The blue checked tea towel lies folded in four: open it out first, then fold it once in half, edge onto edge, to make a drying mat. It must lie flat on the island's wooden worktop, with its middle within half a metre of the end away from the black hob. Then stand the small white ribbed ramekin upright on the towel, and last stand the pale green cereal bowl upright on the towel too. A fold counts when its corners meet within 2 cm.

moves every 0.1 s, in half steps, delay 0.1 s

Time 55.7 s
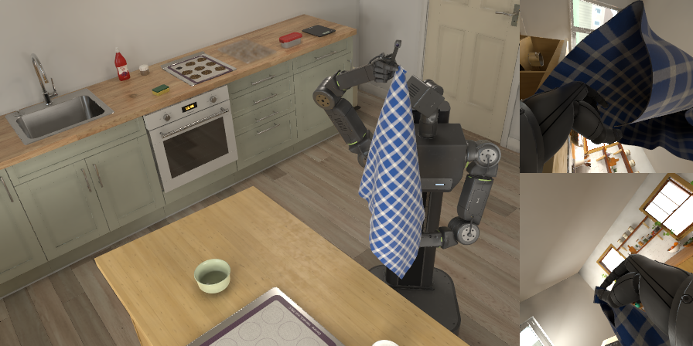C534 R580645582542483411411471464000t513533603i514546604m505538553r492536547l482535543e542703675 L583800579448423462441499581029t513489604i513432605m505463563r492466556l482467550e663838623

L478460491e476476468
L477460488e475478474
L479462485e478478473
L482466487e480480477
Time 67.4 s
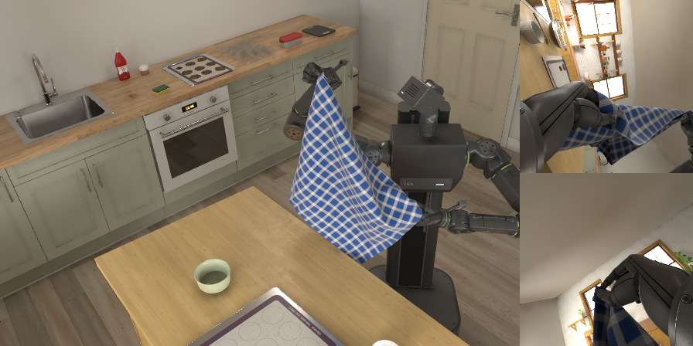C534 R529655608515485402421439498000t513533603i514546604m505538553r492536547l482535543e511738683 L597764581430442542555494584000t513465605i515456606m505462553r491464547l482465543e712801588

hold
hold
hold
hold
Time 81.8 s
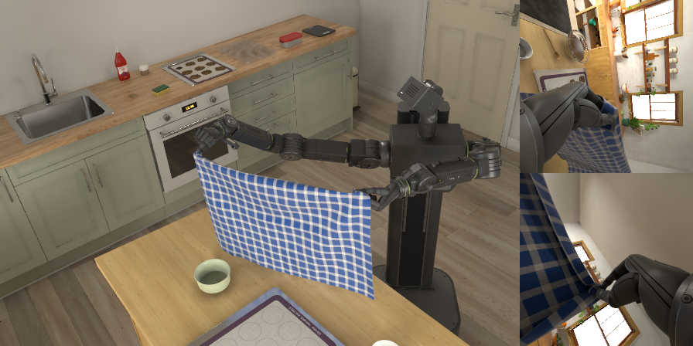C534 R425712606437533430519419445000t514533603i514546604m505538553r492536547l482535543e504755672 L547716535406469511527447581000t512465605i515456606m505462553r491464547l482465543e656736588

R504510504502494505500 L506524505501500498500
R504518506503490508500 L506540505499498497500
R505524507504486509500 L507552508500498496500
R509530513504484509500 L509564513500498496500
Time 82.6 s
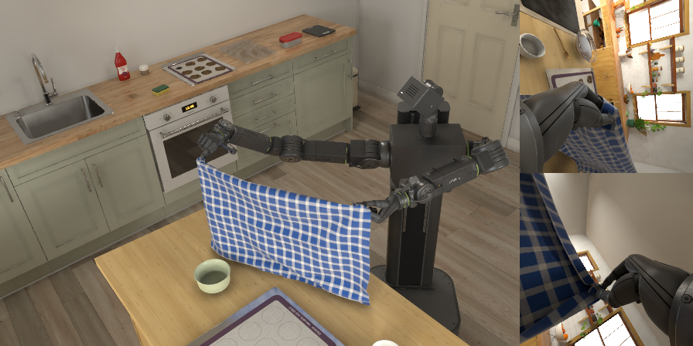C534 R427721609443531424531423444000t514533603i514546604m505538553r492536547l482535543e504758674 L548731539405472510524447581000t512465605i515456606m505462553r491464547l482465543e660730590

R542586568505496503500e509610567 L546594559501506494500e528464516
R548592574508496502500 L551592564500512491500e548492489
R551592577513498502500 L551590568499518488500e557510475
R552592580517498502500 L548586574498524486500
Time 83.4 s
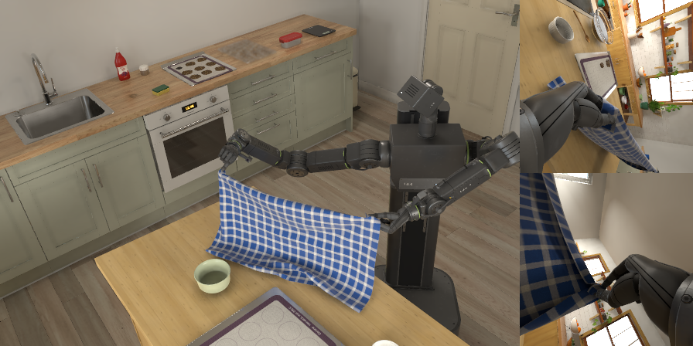C534 R440750631444539427535431436000t514533603i514546604m505538553r492536547l482535543e510790693 L561760560405483527532443576000t512465605i515456606m505462553r491464547l482465543e674725590

R550592579521498502500e549558554 L547580575496532485500
R549594581521500502500e555554559 L544580576496530487500
R549594581520504501500e563546570 L544580576494530490500
R549594581520506501500e571544572 L544580576491528491500
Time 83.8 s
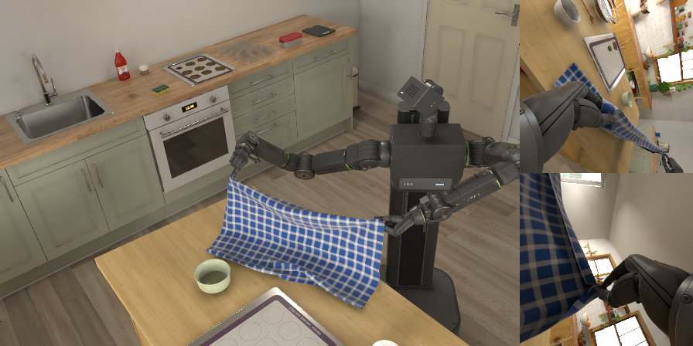C534 R447765644444546432536439429000t514533603i514546604m505538553r492536547l482535543e517800702 L568773572410491542539441571000t512465605i515456606m505462553r491464547l482465543e683733584

R549592581520508501500e574542566 L544580576492526494500
R550592579520508501500e576544554 L544580576491524495500
R550592579519510498500e580534558 L544582576491524495500
R548594578519510498500e586526561 L544582578490524497500e503522490
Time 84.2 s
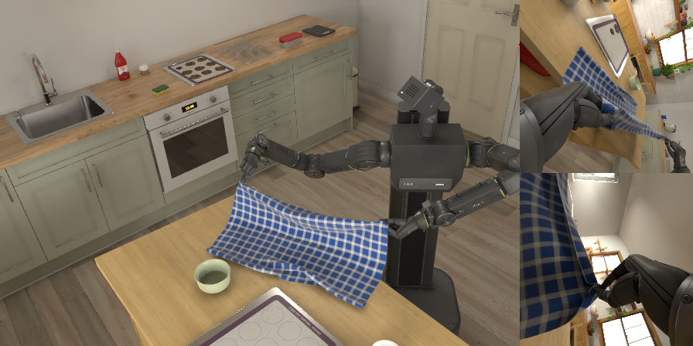C534 R454780656440552439533447422000t514533603i514546604m505538553r492536547l482535543e529807712 L575786584416497554546443568000t512465605i515456606m505462553r491464547l482465543e688740581

R550592579521510499500e588522556 L544582578491524495500e500524491
R550592579520510501500e588526544 L545580579490522497500
R550590579520510501500e586528534 L546578577488522496500e504538488
R550590579519510503500e585530527 L545576579487522500500e510552485
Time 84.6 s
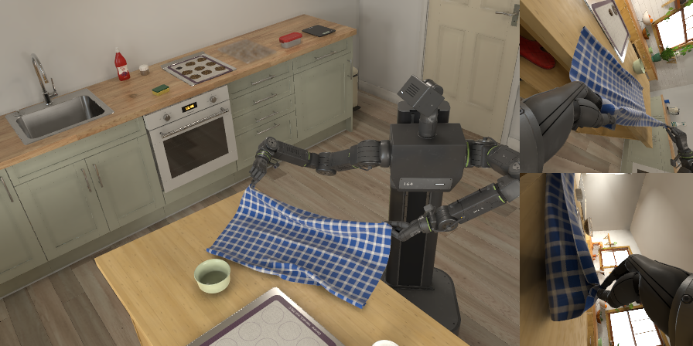C534 R461795669437558449528456415000t514533603i514546604m505538553r492536547l482535543e543812721 L582799596423501564553445565000t512465605i515456606m505462553r491464547l482465543e688744580

R551588582519510503500 L545572579484524501500e520566483
R550582579518510505500e583520522 L546566577485522504500e519564485
R546572573517508506500e580504527 L542558573484520505500e520562488
R539558560513506505500e568496525 L536546561486516506500e513552491
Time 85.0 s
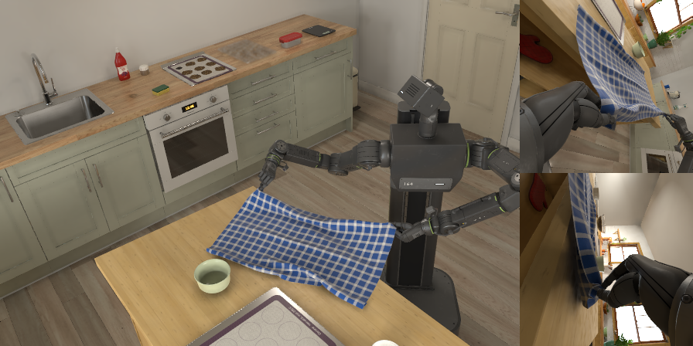C534 R469809681433561459524465409000t514533603i514546604m505538553r492536547l482535543e556817725 L589811608431506573561451562000t512465605i515456606m505462553r491464547l482465543e691752577

R529544548512504504500e551496519 L528534547488514505500e513544496
R520526530 L519522530e511526496
R512514517 Le505514498
hold
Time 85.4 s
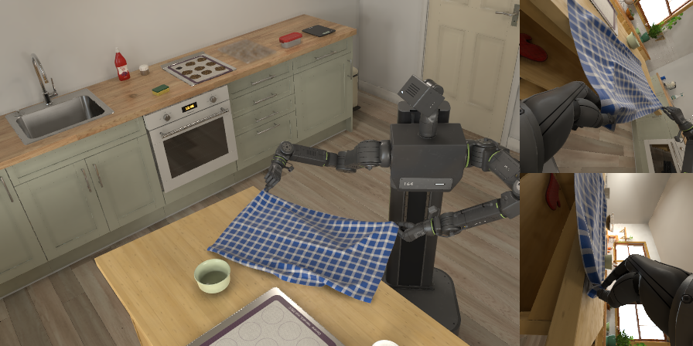C534 R473816688431562464522471407000t514533603i514546604m505538553r492536547l482535543e565817728 L593816615436509577567456560000t512464605i515456606m505462553r491464547l482465543e693759576

hold
R502498501
hold
L502498501
hold
R501498498
hold
R501498498
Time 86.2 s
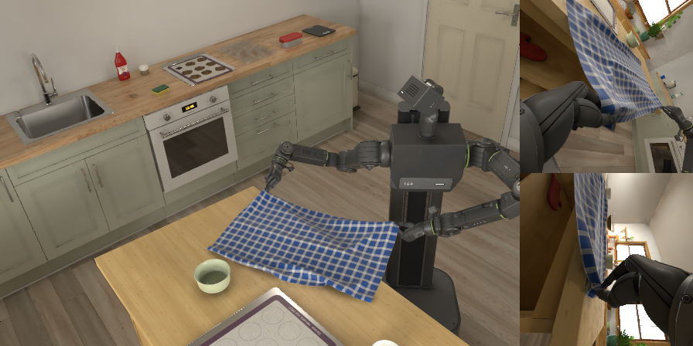C534 R473817689431562464522471407000t514533603i514546604m505538553r492536547l482535543e566816728 L593817616437509577567456560000t512464605i515456606m505462553r491464547l482465543e693760576

hold
hold
R506476501494502504500 L501484494500498500500
R513454502490502506500 L501466485501496498500
R519424503483504512500 L499442475503494499500
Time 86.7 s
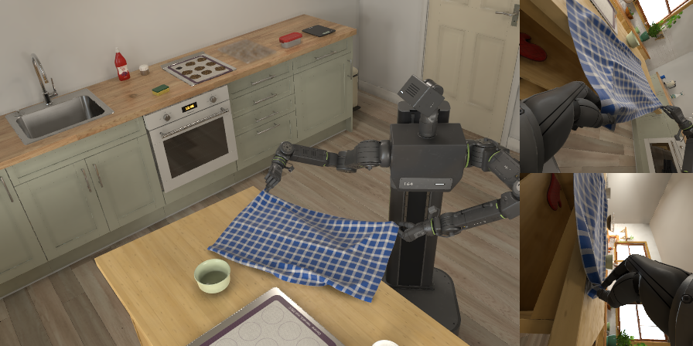C534 R473816689430562464522471407000t514533603i514546604m505538553r492536547l482535543e566817728 L593816615437509577567456560000t512464605i515456606m505462553r491464547l482465543e693760576

R524404501478504513500 L498424468504492500500
R526386502474506516500 L497410462507490499500
R529376501470506519500e508500502 L495402457507488499500
R530370502468506520500 L494396454507486499500
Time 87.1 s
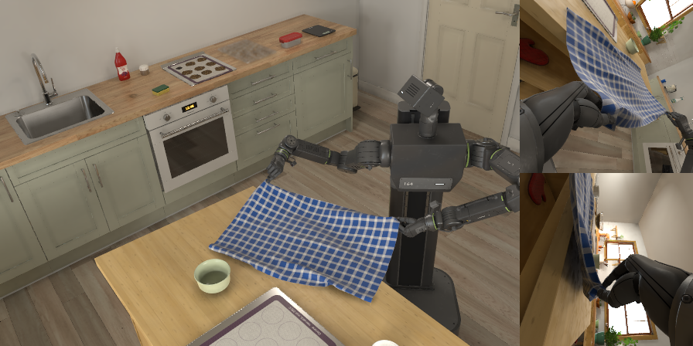C534 R476802688426554460522463410000t514533603i514546604m505538553r492536547l482535543e568817728 L593806611434508574564454562000t512464605i515456606m505462553r491464547l482465543e697753578

R533366501468504520500e491510491 L495394453507486499500
R533366501466502519500e476516481 L495392453508486502500
R533366501464500518500 L493390452508486502500
R533366501463496515500 L491386451509486505500
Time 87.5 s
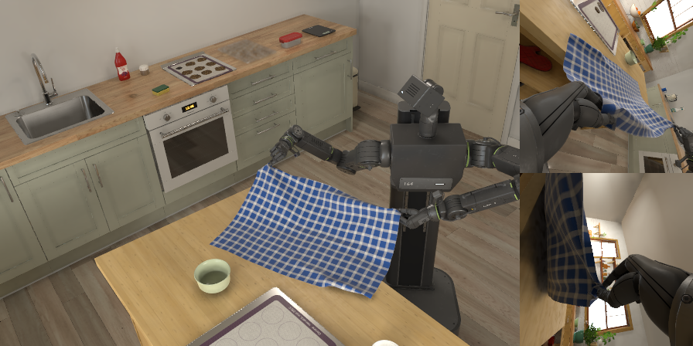C534 R480782688420539454524450416000t514533603i514546604m505538553r492536547l482535543e567818728 L591790603429506570559451565000t512465605i515456606m505462553r491464547l482465543e704746581

R532368503461492514500 L489380452508486506500
R532368503458488512500 L487376451510486507500
R532368503456486511500 L484374452509486509500
R533368501456484511500e451484495 L484372452509484509500
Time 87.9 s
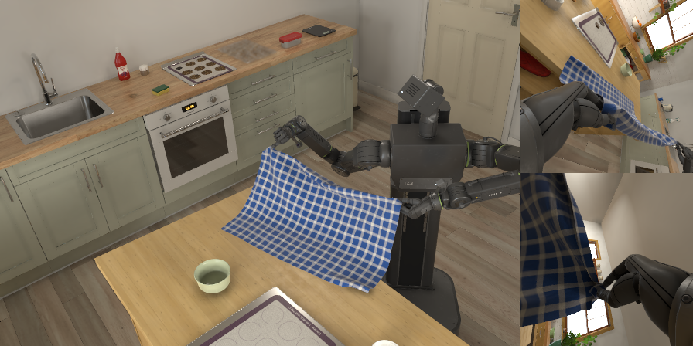C534 R485761688419523446530437429000t514533603i514546604m505538553r492536547l482535543e561817726 L589772595423501564555450567000t512465605i515456606m505462553r491464547l482465543e708743584

R533368501456482511500e449480494 L484372452508484511500
R533368501456482511500e447478494 L484372452510484512500
R533370501456482511500e444476492 L484372452510484512500
R532374498457482510500e443474489 L484376452510484512500
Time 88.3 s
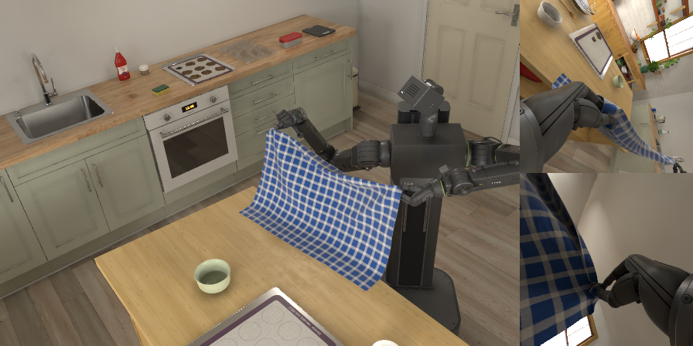C534 R490740688424505436539425448000t514533603i514546604m505538553r492536547l482535543e553814726 L586752587418495558552449569000t512465605i515456606m505462553r491464547l482465543e708739586

R530382497460482509500e445472490 L484384452509484509500
R525408495468484506500e457476492 L483412453508486506500
R518440491481488502500 L481446457505490503500
R509488487499492497500 L479496458504492497500
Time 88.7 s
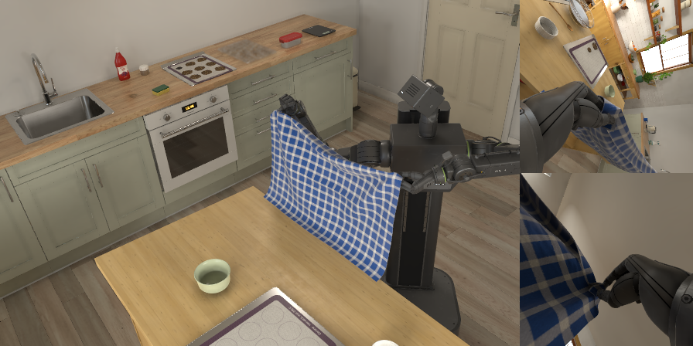C534 R495721687430488429547418468000t514533603i514546604m505538553r492536547l482535543e545810725 L583733579415488551549448570000t512465605i515456606m505462553r491464547l482465543e705734587

R502530483515496492500 L478540460504496493500
R494562481526498488500 L479572462501498489500
R492576480530500486500 L480584468502500487500
R491570482529500488500e533504514 L485578477499500488500
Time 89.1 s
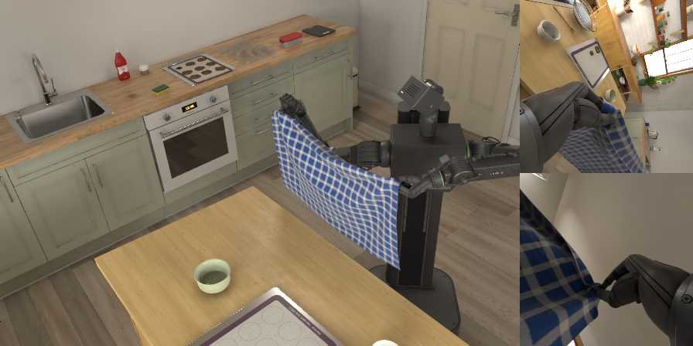C534 R495722685432492427545417467000t514533603i514546604m505538553r492536547l482535543e546809726 L579736572413490548545445570000t512465605i515456606m505462553r491464547l482465543e700736585

R495558488523502489500 L488564483500500491500
R496536494516500495500 L494540490
hold
hold
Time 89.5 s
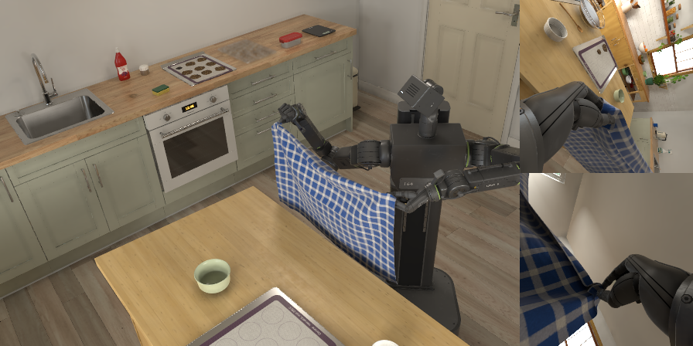C534 R493733682432506427540420456000t514533603i514546604m505538553r492536547l482535543e550810727 L576747569413494548542443570000t512465605i515456606m505462553r491464547l482465543e697740582

hold
hold
R504498502
hold
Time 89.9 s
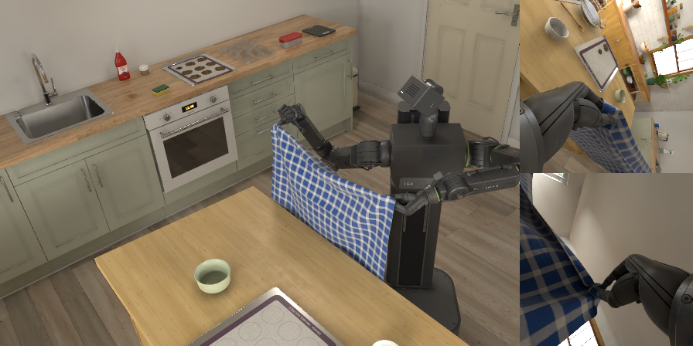C534 R493734682432507427540421454000t514533603i514546604m505538553r492536547l482535543e551810727 L576748568412495548542443570000t512465605i515456606m505462553r491464547l482465543e697740582

hold
hold
R505500503 L502498501
hold
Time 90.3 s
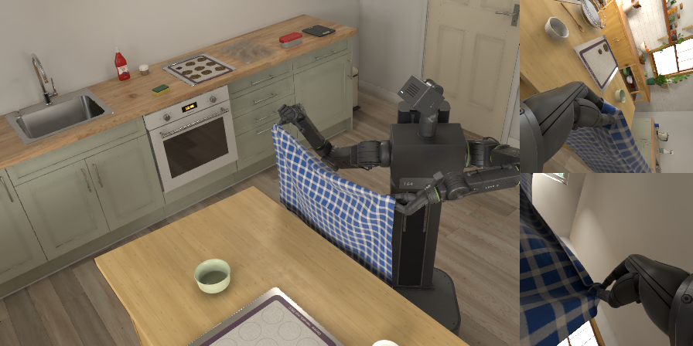C534 R493734682432508427540421454000t514533603i514546604m505538553r492536547l482535543e551810727 L576748568412495548542443570000t512465605i515456606m505462553r491464547l482465543e697740582

hold
hold
hold
hold
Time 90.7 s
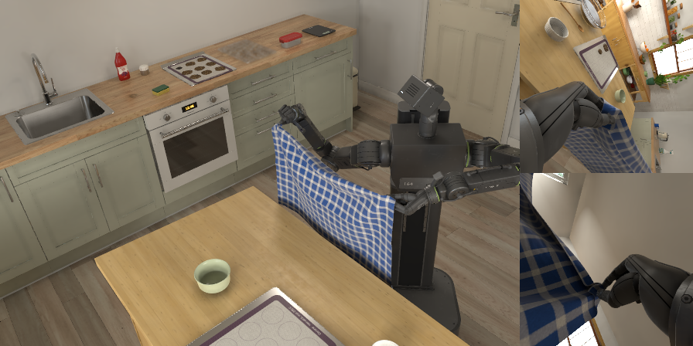C534 R494734682432507427540421454000t514533603i514546604m505538553r492536547l482535543e551810727 L576748568412495548542443570000t512465605i515456606m505462553r491464547l482465543e697740582

hold
hold
hold
hold
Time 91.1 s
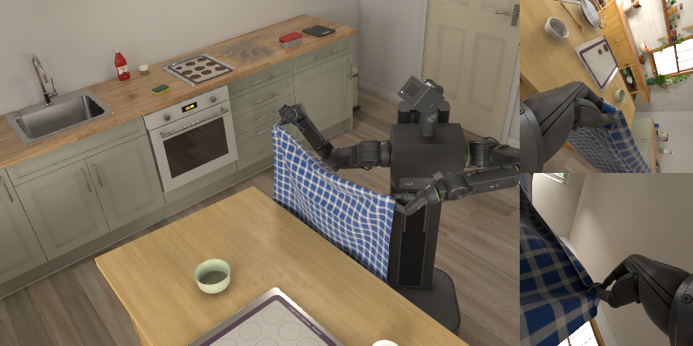C534 R494734682432507427540421454000t514533603i514546604m505538553r492536547l482535543e551810727 L576748568412495548542443570000t512465605i515456606m505462553r491464547l482465543e697740582

hold
hold
hold
hold
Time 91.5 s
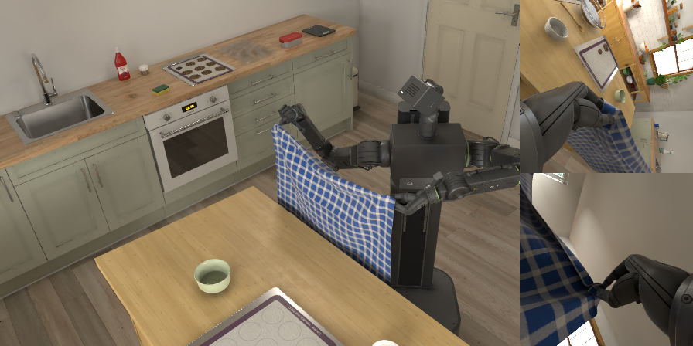C534 R494734682432507427540421454000t514533603i514546604m505538553r492536547l482535543e551810727 L576748568412495548542443570000t512465605i515456606m505462553r491464547l482465543e697740582

hold
hold
hold
hold
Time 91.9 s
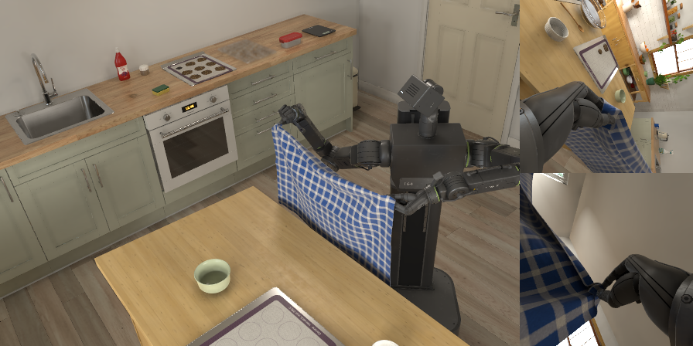C534 R494734682432507427540421454000t514533603i514546604m505538553r492536547l482535543e551810727 L576748568412495548542443570000t512465605i515456606m505462553r491464547l482465543e697740582

hold
hold
hold
hold
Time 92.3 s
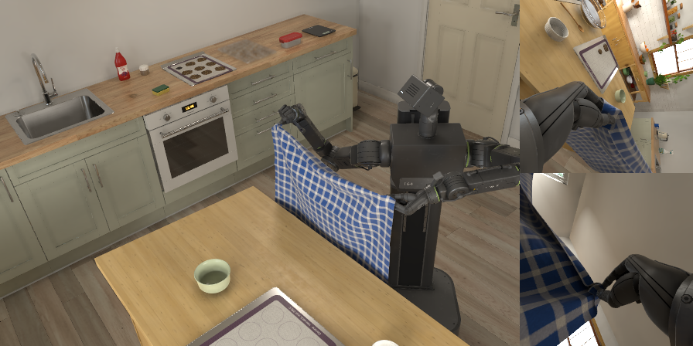C534 R494734682432507427540421454000t514533603i514546604m505538553r492536547l482535543e551810727 L576748568412495548542443570000t512465605i515456606m505462553r491464547l482465543e697740582

hold
hold
hold
hold
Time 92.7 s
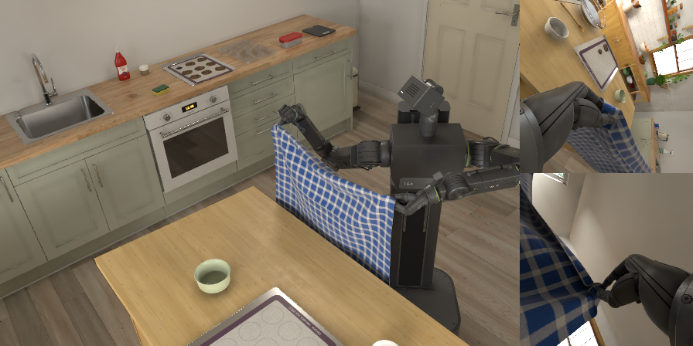C534 R494734682432507427540421454000t514533603i514546604m505538553r492536547l482535543e551810727 L576748568412495548542443570000t512465605i515456606m505462553r491464547l482465543e697740582

hold
hold
hold
hold
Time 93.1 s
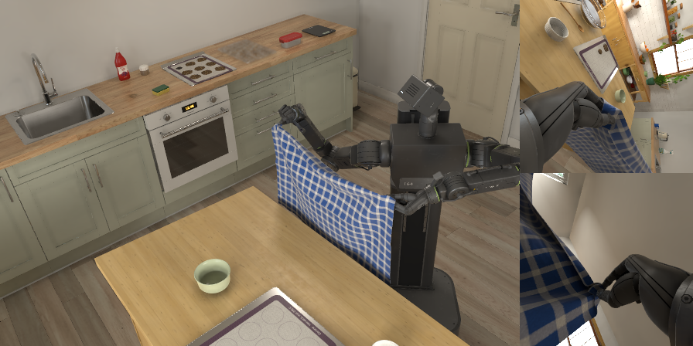C534 R494734682432507427540421454000t514533603i514546604m505538553r492536547l482535543e551810727 L576748568412495548542443570000t512465605i515456606m505462553r491464547l482465543e697740582

hold
hold
hold
hold
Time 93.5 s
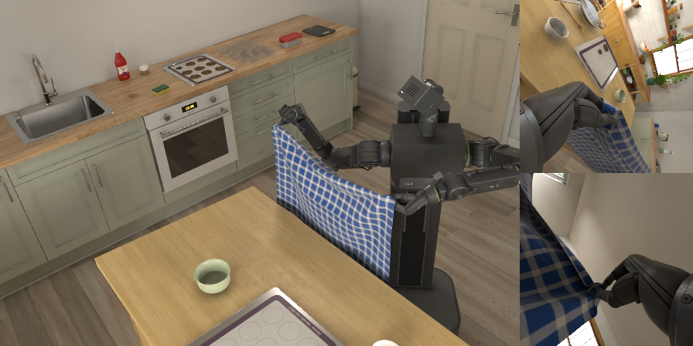C534 R494734682432507427540421454000t514533603i514546604m505538553r492536547l482535543e551810727 L576748568412495548542443570000t512465605i515456606m505462553r491464547l482465543e697740582

hold
hold
R500498500 L500500500
R488500492501500498500 L490500493500496500500
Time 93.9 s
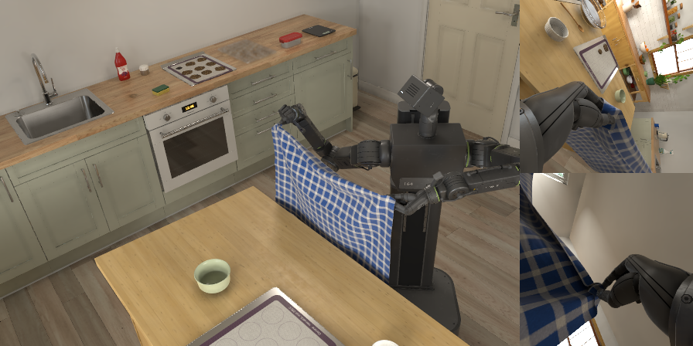C534 R494734682432507427540421454000t514533603i514546604m505538553r492536547l482535543e551810727 L576748568412495548542443570000t512465605i515456606m505462553r491464547l482465543e697740582

R473502482504500497500 L478500482501492503500
R455506469507498495500e460488486 L459500470502486505500
R441506457510498494500e446484479 L446500461503482508500
R431508450510496494500e441478479 L434502453503480508500
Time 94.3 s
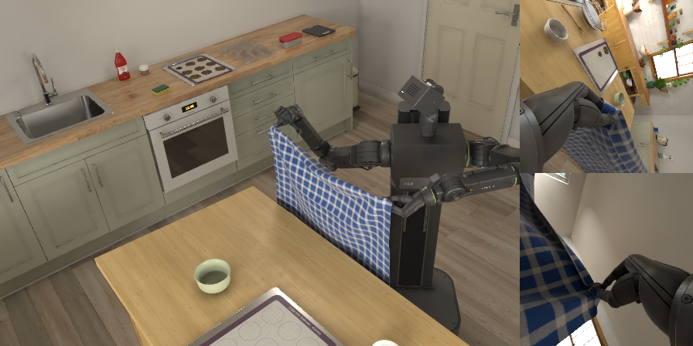C534 R489735679433510427539421453000t514533603i514546604m505538553r492536547l482535543e548809727 L571748565411493544540443572000t512465605i515456606m505462553r491464547l482465543e694739582

R425510444510496494500 L430502449503478508500
R425512444513496493500 L430504449503478508500
R425516444513498493500e438476467 L430506449503478508500
R426522447514498494500 L430516451503480508500
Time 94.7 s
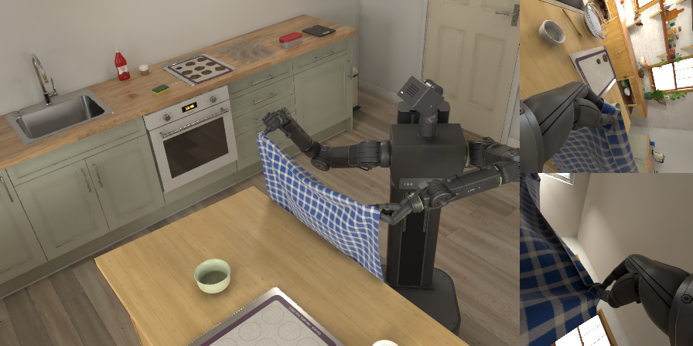C534 R477737670435517426537422449000t514533603i514546604m505538553r492536547l482535543e539805724 L560749557407489534534443575000t512465605i515456606m505462553r491464547l482465543e682736583

R428530448513498496500 L432524452502482510500
R430538449515500496500 L434536453502484510500
R432544448515500496500 L438542453500486509500
R436548450515500496500 L439546456501486507500
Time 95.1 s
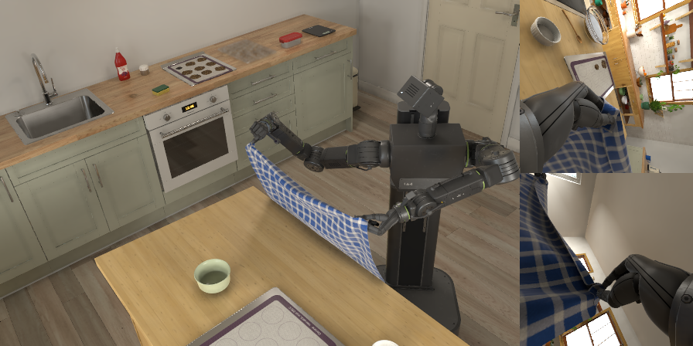C534 R465742661437525427536425444000t514533603i514546604m505538553r492536547l482535543e531802718 L548753549405484526530444577000t512465605i515456606m505462553r491464547l482465543e668738584

R435550451517500497500 L441550457501488507500
R439552456517500497500 L444552460501488507500
R445554459517500497500 L449554463501490507500
R456558467517502497500e486490488 L459556470500492504500
